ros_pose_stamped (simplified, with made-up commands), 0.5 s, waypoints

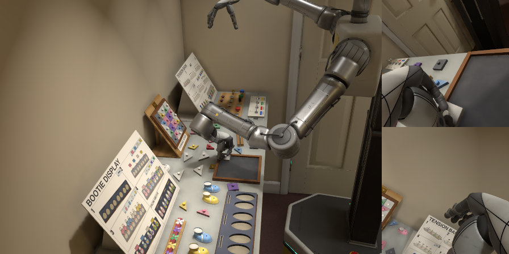R 625 -11 518, 5 0 -100, 100 0 5, 104, tips 9 -10 133, 25 112 135, 7 113 135, -11 113 131. L 538 313 19, -3 -5 -100, 50 87 -6, 1, tips 18 -37 122, 19 -63 124, 7 -47 76, -11 -44 67. Camera 195 1583 880, 32 -82 -47, -94 -33 -6
right_pose: {position: {x: 0.6245, y: -0.0107, z: 0.5184}, orientation: {x: 0.706, y: 0.707, z: 0.019, w: 0.019}}
right_gripper: {position: 0.1037}
right_thumb: {thumb_x: 0.0088, thumb_y: -0.0099, thumb_z: 0.1331}
right_index: {index_x: 0.0249, index_y: 0.1122, index_z: 0.1349}
right_middle: {middle_x: 0.0065, middle_y: 0.1127, middle_z: 0.1353}
right_ring: {ring_x: -0.0114, ring_y: 0.1131, ring_z: 0.1314}
left_pose: {position: {x: 0.5376, y: 0.3132, z: 0.0186}, orientation: {x: -0.258, y: -0.966, z: 0.028, w: 0.007}}
left_gripper: {position: 0.0014}
left_thumb: {thumb_x: 0.0175, thumb_y: -0.0375, thumb_z: 0.1222}
left_index: {index_x: 0.0188, index_y: -0.0635, index_z: 0.1238}
left_middle: {middle_x: 0.0068, middle_y: -0.0467, middle_z: 0.0756}
left_ring: {ring_x: -0.0113, ring_y: -0.0444, ring_z: 0.0671}

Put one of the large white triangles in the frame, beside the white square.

right_pose: {position: {x: 0.6244, y: -0.0108, z: 0.5184}, orientation: {x: 0.706, y: 0.707, z: 0.019, w: 0.019}}
left_pose: {position: {x: 0.5444, y: 0.3132, z: 0.0522}, orientation: {x: -0.204, y: -0.979, z: 0.028, w: 0.005}}
left_gripper: {position: 0.0138}
left_thumb: {thumb_x: 0.0164, thumb_y: -0.0302, thumb_z: 0.1221}
left_index: {index_x: 0.0178, index_y: -0.0718, index_z: 0.1238}
left_middle: {middle_x: 0.0068, middle_y: -0.0467, middle_z: 0.0772}
left_ring: {ring_x: -0.0113, ring_y: -0.0434, ring_z: 0.0701}
